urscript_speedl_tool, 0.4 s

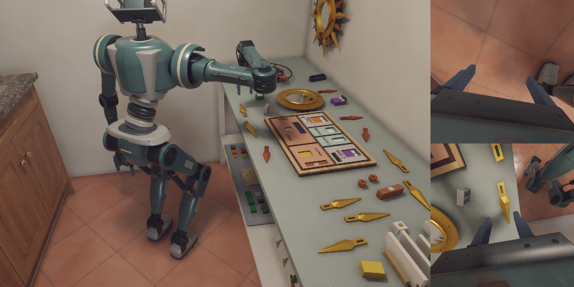R 118 630 1378, 0 100 1, -99 0 -14, 48. L -616 1237 1562, -1 100 0, 88 1 -47, 110. Base. Camera 1532, -2 56 83, 100 4 0

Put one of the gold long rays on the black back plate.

speedl(in_tool([0.010, 0.010, 0.024, 0.00, 0.00, 0.00]), a=5) # right
rq_move(145) # right
speedl(in_tool([0.000, 0.000, 0.000, 0.00, 0.00, 0.00]), a=5) # left
rq_move(0) # left
set_base([0.000, 0.000, 0.000])
